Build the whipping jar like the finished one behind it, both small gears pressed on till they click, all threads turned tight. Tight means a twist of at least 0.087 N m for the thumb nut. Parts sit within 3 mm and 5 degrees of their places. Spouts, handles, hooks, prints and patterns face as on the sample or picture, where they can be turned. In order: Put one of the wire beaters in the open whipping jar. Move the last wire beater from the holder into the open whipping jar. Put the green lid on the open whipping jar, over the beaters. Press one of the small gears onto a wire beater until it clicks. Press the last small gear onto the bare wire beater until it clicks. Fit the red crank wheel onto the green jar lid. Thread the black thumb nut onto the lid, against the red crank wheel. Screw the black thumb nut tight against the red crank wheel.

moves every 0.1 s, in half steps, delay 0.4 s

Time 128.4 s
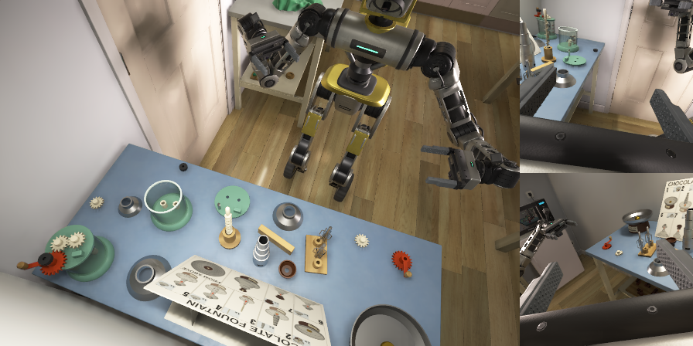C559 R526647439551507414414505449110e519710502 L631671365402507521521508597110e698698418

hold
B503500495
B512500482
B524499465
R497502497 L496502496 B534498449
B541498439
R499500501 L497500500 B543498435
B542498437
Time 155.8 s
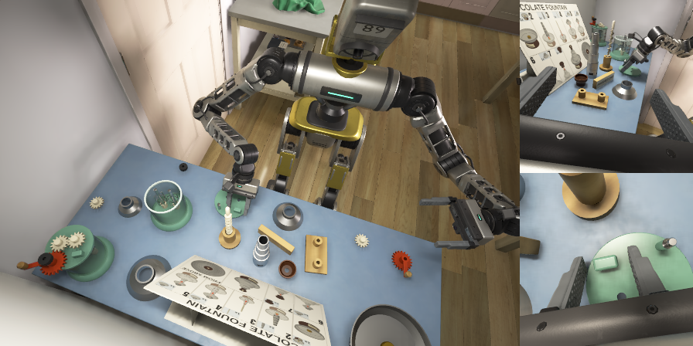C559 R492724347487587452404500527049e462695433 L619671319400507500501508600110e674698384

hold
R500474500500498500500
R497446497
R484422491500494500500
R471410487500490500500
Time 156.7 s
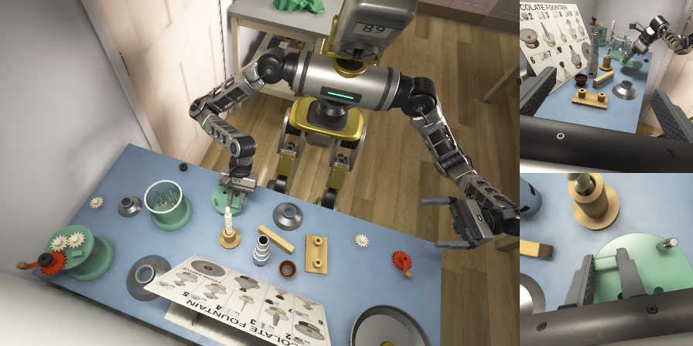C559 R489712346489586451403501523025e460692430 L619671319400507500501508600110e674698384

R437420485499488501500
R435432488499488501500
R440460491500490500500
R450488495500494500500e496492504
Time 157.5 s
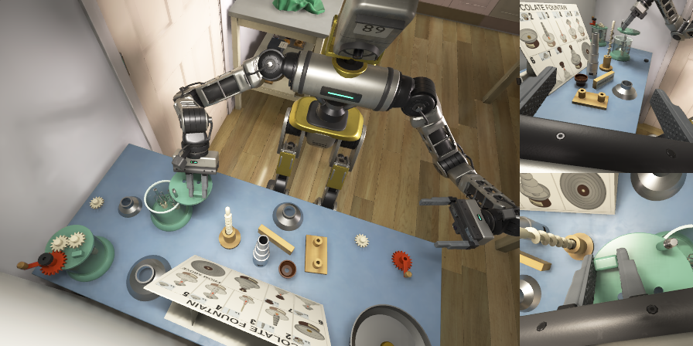C559 R465680339498586450400501506025e451674424 L619671319400507500501508600110e674698384

hold
R480502501501500501500
R456504500
R435506499
R425508498
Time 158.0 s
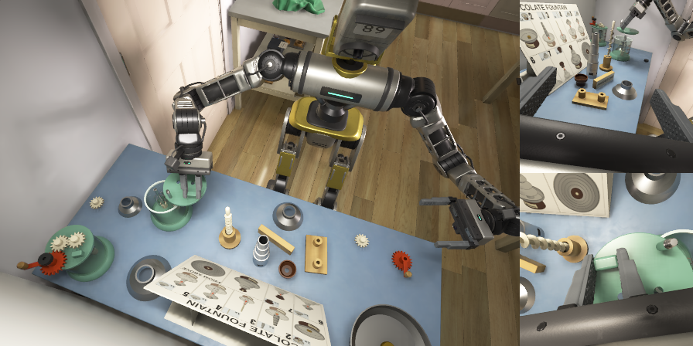C559 R462680339498586450400501506025e451674424 L619671319400507500501508600110e674698384

R433512498500498503500
R453516497
R476520499
R493524502
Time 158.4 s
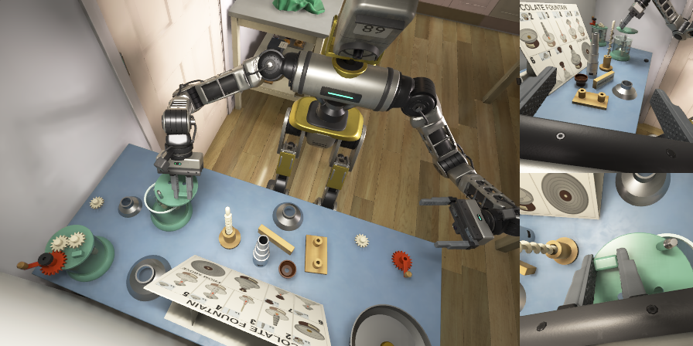C559 R452681339498587450400500505025e449672427 L619671319400507500501508600110e674698384

R500522500
R500516500
R500514500
R500514500
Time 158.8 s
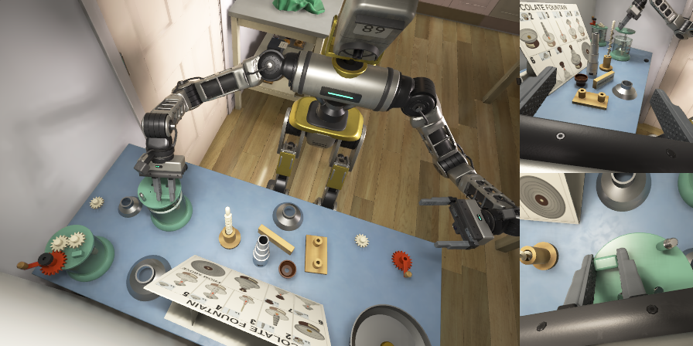C559 R443686339497587450400499504025e449673430 L619671319400507500501508600110e674698384

R501518501
R501520501
R500520500
R500520500
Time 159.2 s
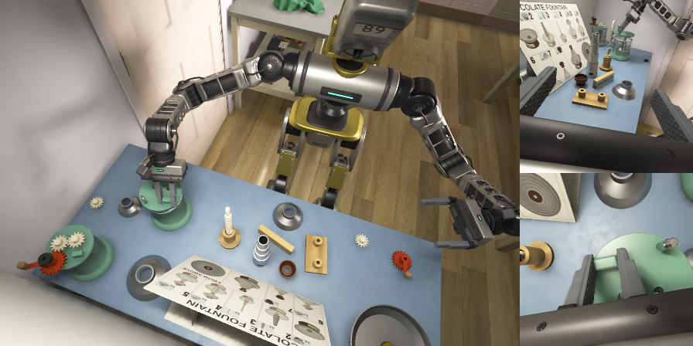C559 R443690338497587450400499505025e449674431 L619671319400507500501508600110e674698384

R500512500
hold
hold
R500502500501500499518
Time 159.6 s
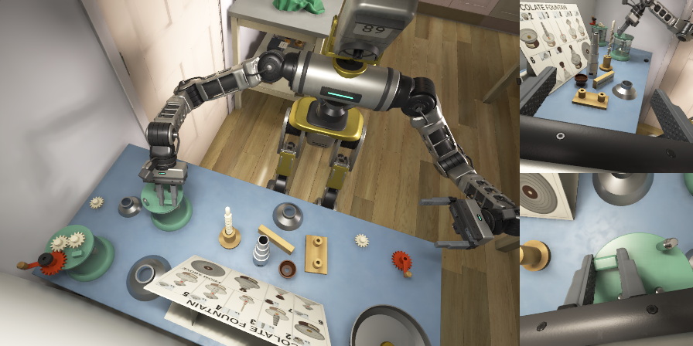C559 R443694339497587450400499505025e450675432 L619671319400507500501508600110e674698384

hold
R500500500500500500500
R500500500
hold
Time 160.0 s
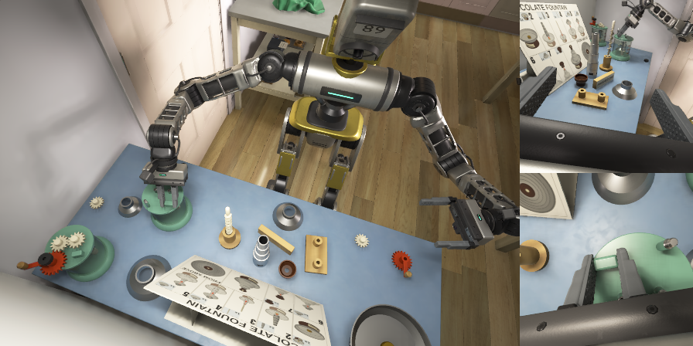C559 R443695339497587450400499505026e450675432 L619671319400507500501508600110e674698384

hold
R500474500
R507448501500498500500e498490484
R538440506497488500500e498490487
R574448512497478500529e498494493
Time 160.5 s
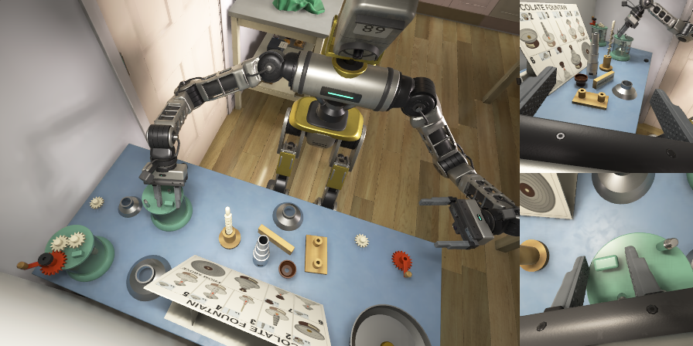C559 R443695339497587450400500505043e450675432 L619671319400507500501508600110e674698384

R597464514497474500500
R608480514497474500500
R614494511499474499500
R613500508497474497500
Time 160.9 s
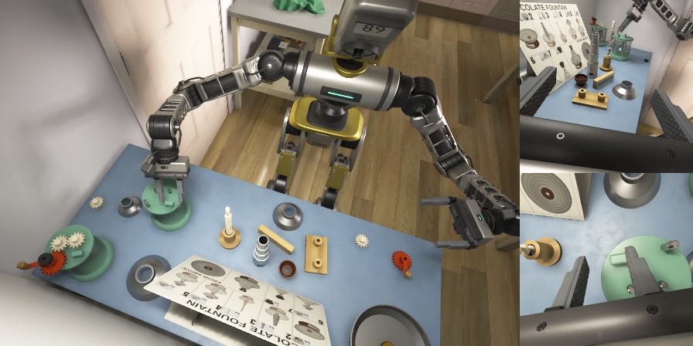C559 R449685339500586449400500498044e449673430 L619671319400507500501508600110e673698384

R613506505497472497500
R612510503497472497500
R612512498496474499500e525530455
R613516496496474499500e531534449
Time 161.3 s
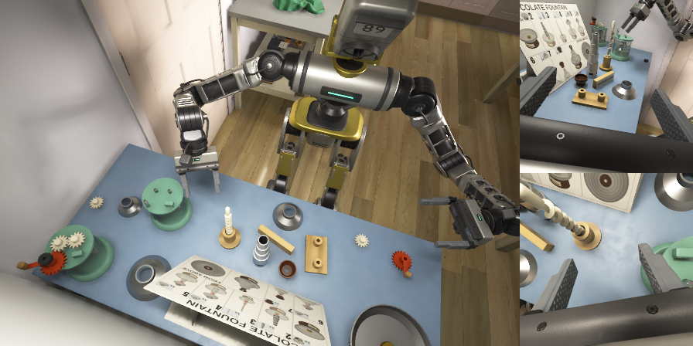C559 R476681342512585449403499477072e451675427 L619671319400507501501508600110e674698384

R612520495497472497500e535532448
R610522494499472499500
R609524489499474499500
R609526489497474497500
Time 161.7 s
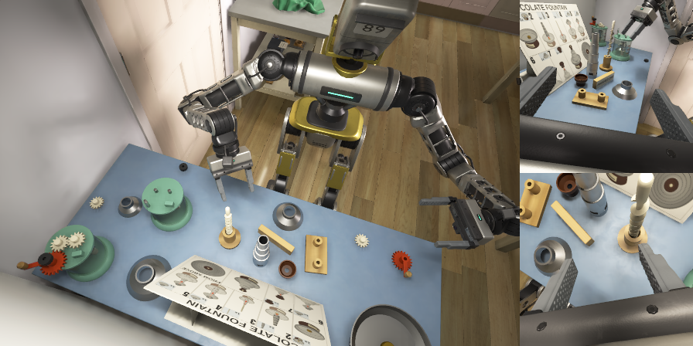C559 R500684342523583450410499457072e456681418 L619671319400507500501508600110e674698384

R607528488497474497500
R607530485497474497500
R607532482498474496500
R606532481498474496500
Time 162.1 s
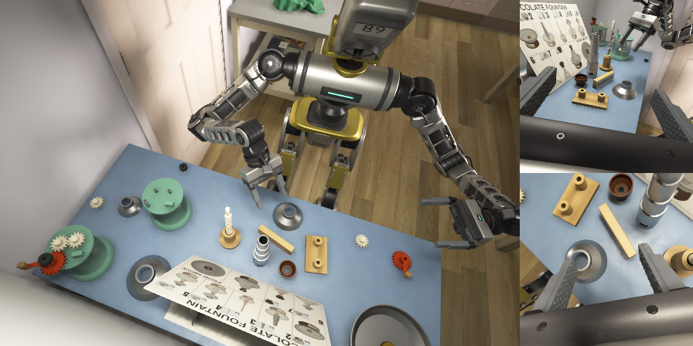C559 R522689340532583454419499442072e462686408 L619671319400507500501508600110e674698384

R603534481497472497500e564520461
R601534480497472497500e565518465
R603536478498474496500e567512467
R601536477498474496500e565508468
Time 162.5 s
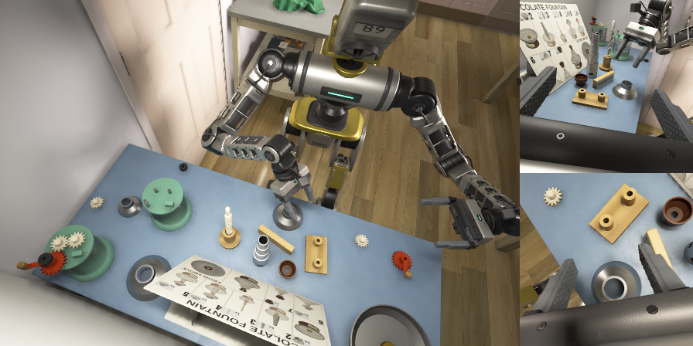C559 R548696336544581461434500425072e477692395 L619671319400507500501508600110e674698384

R600538476497474497500
R598538474497474497500
R594536473498476496500
R585534473498478496500
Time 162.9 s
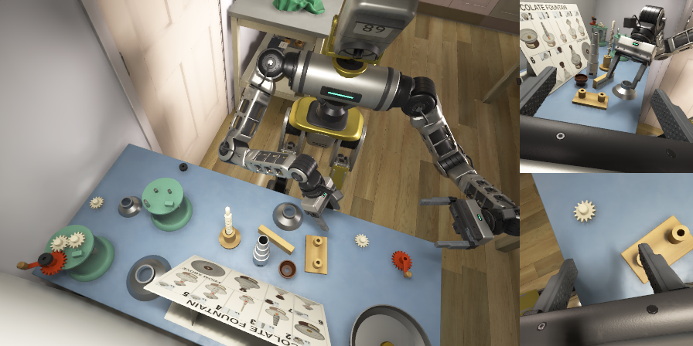C559 R571704332553579470451500413072e492695387 L619671319400507500501508600110e674698384

R563526480500482497500
R539516487500488497500
R520508494
R507504496
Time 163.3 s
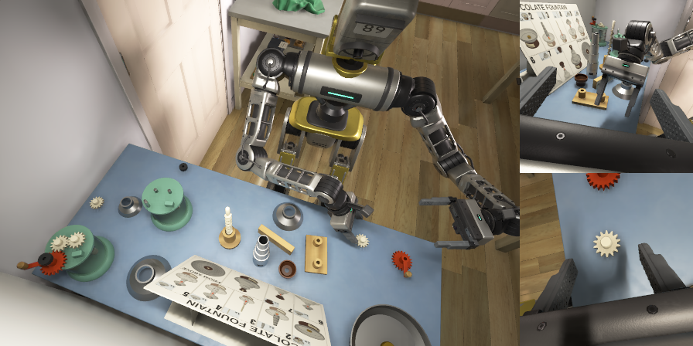C559 R592712326559578480468500405072e507693381 L619671319400507500501508600110e674698384

hold
hold
hold
R500520500500500500463
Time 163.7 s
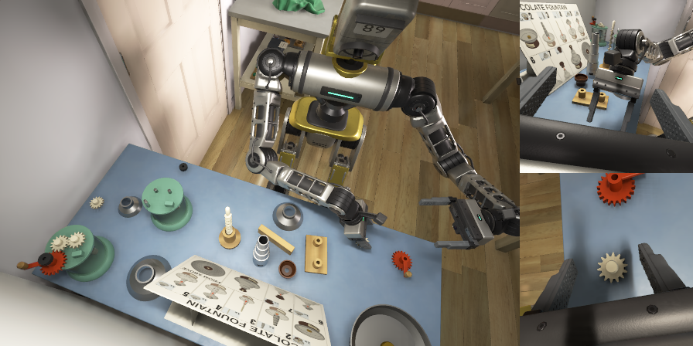C559 R598715324561577483473500404072e512692379 L619671319400507500501508600110e674698384

R501540501
R501546501
R500538500
R500526500
R500518500e506510508
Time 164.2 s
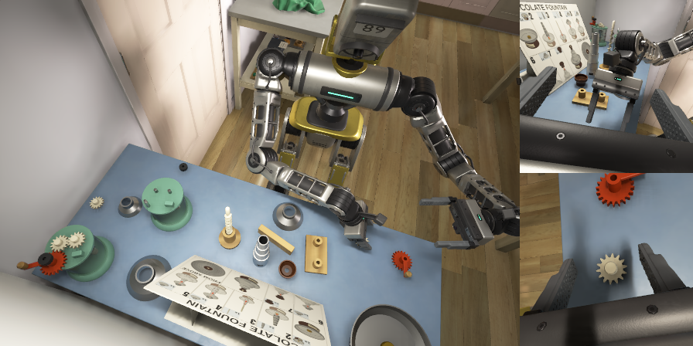C559 R598718324561577483473500404052e512693380 L619671319400507500501508600110e674698384

R500508500
R500502500
hold
hold
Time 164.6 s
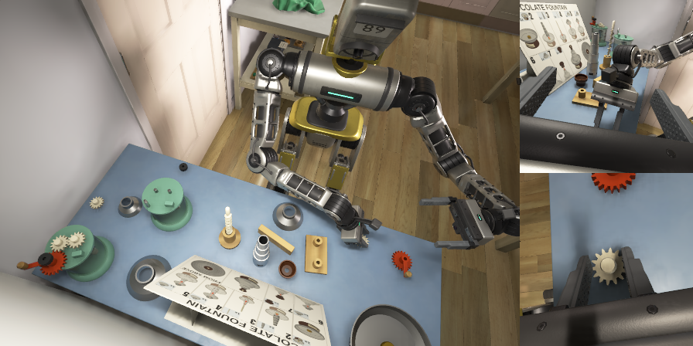C559 R598725324561577483473500404035e513696382 L619671319400507500501508600110e674698384

R500500500500500500465
hold
hold
hold
hold
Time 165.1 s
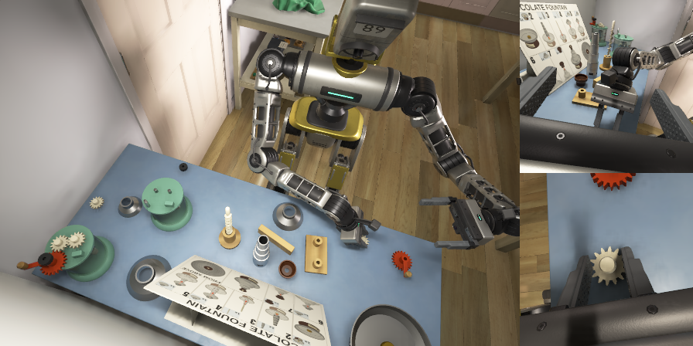C559 R598726324561577483473500404030e513696382 L619671319400507500501508600110e674698384

hold
R492476500500504500500
R479452502500512500500
R449446507500522500500
R418454511500532500500
R400462513500536500500
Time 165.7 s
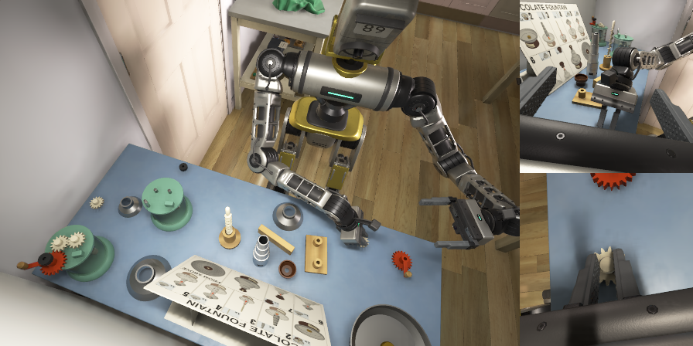C559 R598725324561577483473500404018e513696382 L619671319400507500501508600110e674698384

R396466515500536500500e432514540
R394470513501536501500
R393472515503536500500
R391474513500538500500
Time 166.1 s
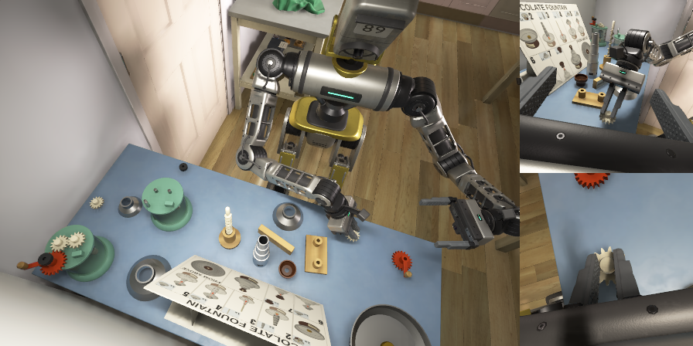C559 R581713326556577469452499412018e499697386 L619671319400507501501508600110e674698384

R391474513500538500500
R391474513500536500500
R392474516501536501500
R392474516501538501500e453492547
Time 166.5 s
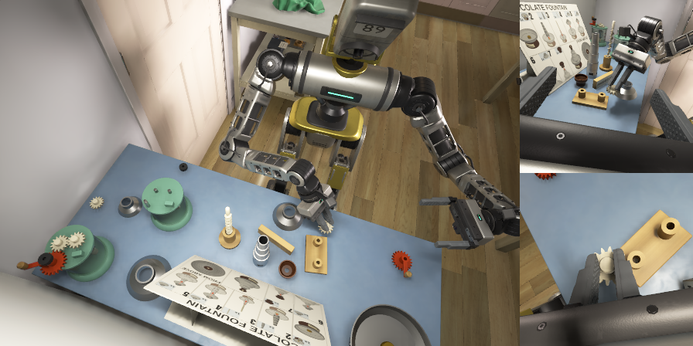C559 R558707330545577455430500429018e485698396 L619671319400507501501508600110e674698384

R390474515500538500500
R390474515500536500500
R392474516500536500500
R392474516501538501500
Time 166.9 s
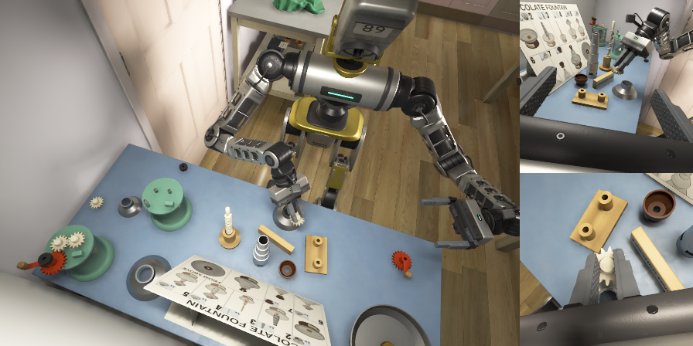C559 R534701333531577445413500451018e473696406 L619671319400507501501508600110e673698384

R390474518501538501500
R390474518500536500500
R390472518500536500500
R392472519500536500500e473474543
